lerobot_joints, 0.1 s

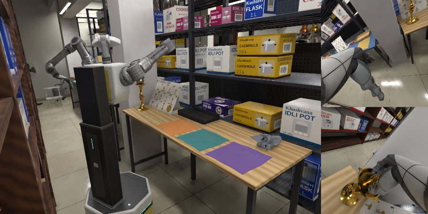R joints 112 36 -98 105 111 -29 0, 567 130 276, 0 0 -100, 11 99 0, 37, tips 14 24 135, 26 78 136, 7 77 135, -11 44 71. L joints 136 75 94 102 -105 -84 -147, 100 652 270, 0 0 -100, -100 0 0, 104, tips 9 10 133, 25 -112 135, 7 -113 135, -11 -113 131. Torso joints 730. Base. Camera -986 -1153 597, 79 54 -28, 55 -83 -6
{"right_j1.pos": 111.6, "right_j2.pos": 35.6, "right_j3.pos": -98.1, "right_j4.pos": 105.0, "right_j5.pos": 111.1, "right_j6.pos": -29.5, "right_j7.pos": 0.1, "right_grip.pos": 36, "right_thumb_x.pos": 14.1, "right_thumb_y.pos": 23.8, "right_thumb_z.pos": 134.5, "right_index_x.pos": 25.7, "right_index_y.pos": 77.7, "right_index_z.pos": 135.7, "right_middle_x.pos": 6.9, "right_middle_y.pos": 77.4, "right_middle_z.pos": 135.4, "right_ring_x.pos": -10.7, "right_ring_y.pos": 43.7, "right_ring_z.pos": 70.9, "left_j1.pos": 136.2, "left_j2.pos": 75.1, "left_j3.pos": 93.7, "left_j4.pos": 102.2, "left_j5.pos": -104.8, "left_j6.pos": -84.0, "left_j7.pos": -147.4, "left_grip.pos": 100, "left_thumb_x.pos": 8.8, "left_thumb_y.pos": 9.9, "left_thumb_z.pos": 133.1, "left_index_x.pos": 24.9, "left_index_y.pos": -112.5, "left_index_z.pos": 134.8, "left_middle_x.pos": 6.5, "left_middle_y.pos": -112.5, "left_middle_z.pos": 135.3, "left_ring_x.pos": -11.3, "left_ring_y.pos": -113.2, "left_ring_z.pos": 131.3, "t1.pos": 730.0, "forward.pos": 0.0, "left.pos": 0.0, "turn_left.pos": 0.0}

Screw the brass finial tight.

{"right_j1.pos": 107.7, "right_j2.pos": 35.4, "right_j3.pos": -92.4, "right_j4.pos": 102.4, "right_j5.pos": 115.2, "right_j6.pos": -35.6, "right_j7.pos": -10.2, "right_grip.pos": 36, "right_thumb_x.pos": 14.2, "right_thumb_y.pos": 23.5, "right_thumb_z.pos": 134.6, "right_index_x.pos": 26.4, "right_index_y.pos": 77.9, "right_index_z.pos": 135.7, "right_middle_x.pos": 6.9, "right_middle_y.pos": 78.1, "right_middle_z.pos": 134.7, "right_ring_x.pos": -10.7, "right_ring_y.pos": 43.7, "right_ring_z.pos": 71.0, "left_j1.pos": 136.2, "left_j2.pos": 75.4, "left_j3.pos": 93.6, "left_j4.pos": 101.9, "left_j5.pos": -104.8, "left_j6.pos": -84.0, "left_j7.pos": -147.4, "left_grip.pos": 100, "left_thumb_x.pos": 8.8, "left_thumb_y.pos": 9.9, "left_thumb_z.pos": 133.1, "left_index_x.pos": 24.9, "left_index_y.pos": -112.5, "left_index_z.pos": 134.8, "left_middle_x.pos": 6.5, "left_middle_y.pos": -112.5, "left_middle_z.pos": 135.3, "left_ring_x.pos": -11.3, "left_ring_y.pos": -113.2, "left_ring_z.pos": 131.3, "t1.pos": 730.2, "forward.pos": 0.1, "left.pos": 0.1, "turn_left.pos": 0.0}
